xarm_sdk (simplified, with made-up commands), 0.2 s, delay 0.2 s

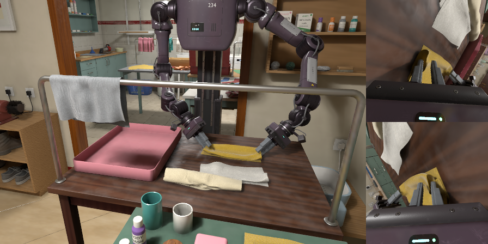R 394 68 30, 31 68 -67, -38 -56 -74, 16. L 401 293 33, 30 -68 -67, 38 -56 74, 16. Base. Camera 1380 200 510, -91 -22 -35, -24 97 0
right.set_servo_cartesian([393.7, 68.1, 30.1, -132.2, 4.8, -28.8])
right.set_gripper_position(124)
left.set_servo_cartesian([401.4, 293.0, 32.5, 132.2, 5.1, 28.8])
left.set_gripper_position(126)
base.move(0.0, 0.0, 0.0)

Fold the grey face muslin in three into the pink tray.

right.set_servo_cartesian([387.2, 44.5, 34.4, -132.2, 4.8, -28.8])
left.set_servo_cartesian([395.0, 315.3, 36.5, 132.2, 5.2, 28.8])
base.move(0.2, 0.0, 0.0)
